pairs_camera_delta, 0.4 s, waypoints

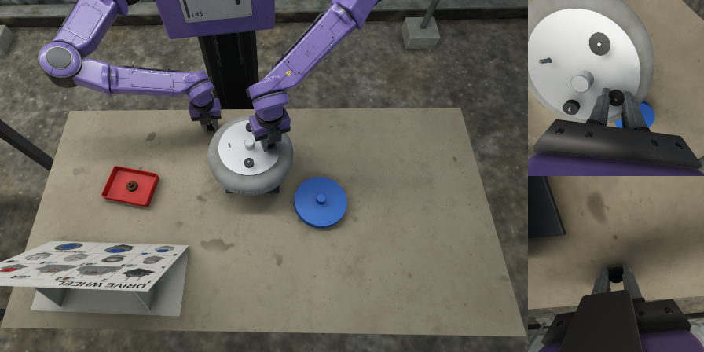R -183 -171 1123, 3 42 91, -100 8 0, 26. L 18 -91 910, 3 42 91, 95 -31 11, 25. Base. Camera 957, -3 -42 -91

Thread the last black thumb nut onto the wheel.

R: position x=+0 y=-10 z=-21 grip=-26 | L: position x=+2 y=-1 z=+3 rotation rx=+2.0 ry=+25.8 rz=+56.1 grip=-25 | base forward=+0 left=+0 turn_left=+0.0
